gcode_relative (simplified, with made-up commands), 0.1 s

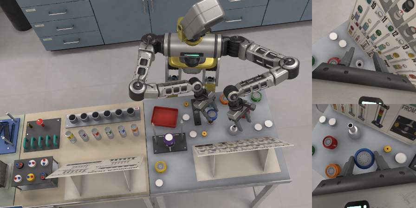R 344 121 84, 35 46 -82, 79 -61 -1, 57. L 427 276 151, 34 41 -85, 77 -64 0, 56. Base. Camera 1126 25 1625, -47 -12 -88, -10 99 -8

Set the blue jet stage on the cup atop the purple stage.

T1 G91 G1 X6.9 Y-21.4 Z5.0 A-0.2 B0.2 C-4.1 S47.1
T2 G91 G1 X-8.4 Y14.9 Z-17.1 A0.2 B0.1 C3.3 S55.7
